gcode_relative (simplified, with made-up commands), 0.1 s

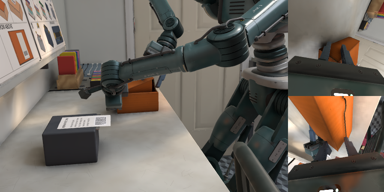R 424 64 99, 48 39 -79, -86 4 -50, 47. L 552 64 36, -4 -81 -58, -3 -58 81, 30. Base. Camera 612 1005 302, -17 -95 -26, -98 18 -3

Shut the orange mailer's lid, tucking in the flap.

T1 G91 G1 X-2.0 Y0.6 Z0.0 A0.2 B3.1 C-0.1 S58.4
